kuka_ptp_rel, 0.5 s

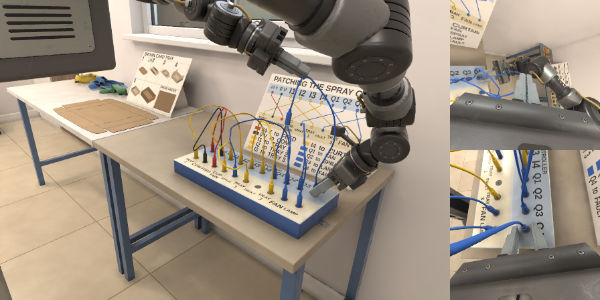R joints 69 29 -116 42 -40 50 17, 571 -291 805, -11 62 -77, 98 18 0, 26. L joints 86 -1 -105 93 -15 -31 -25, 540 -231 1091, 43 -78 -46, -35 -61 71, 1. Torso joints 830. Base. Camera -83 -600 1208, 66 64 -40, 70 -71 1

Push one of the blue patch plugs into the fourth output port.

R: PTP_REL {A1 2.81, A2 2.41, A3 -0.90, A4 1.92, A5 -1.86, A6 1.25, A7 -0.91}
R: GRIP(30.1)
L: PTP_REL {A1 0.00, A2 -0.01, A3 0.00, A4 0.06, A5 -0.01, A6 -0.07, A7 0.01}
L: GRIP(0.4)
